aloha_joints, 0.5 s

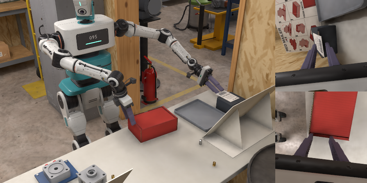R joints 94 10 -108 47 117 -71 -52, 615 -49 908, 2 26 -96, 100 -9 0, 54. L joints 42 70 -62 73 -43 -2 34, 660 548 900, 94 2 -34, -34 0 -94, 29. Torso joints 363. Base. Camera 1757 -737 1812, -73 47 -49, 55 84 -2
[0.737, 1.219, -1.086, 1.267, -0.744, -0.036, 0.587, 0.23, 1.642, 0.169, -1.884, 0.827, 2.044, -1.232, -0.915, 0.42, 0.363, 0.000, 0.000, 0.000]

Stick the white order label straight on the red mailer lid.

[0.728, 1.213, -1.073, 1.259, -0.748, -0.030, 0.585, 0.00, 1.631, 0.159, -1.890, 0.812, 2.041, -1.232, -0.917, 0.43, 0.362, 0.000, 0.000, 0.000]
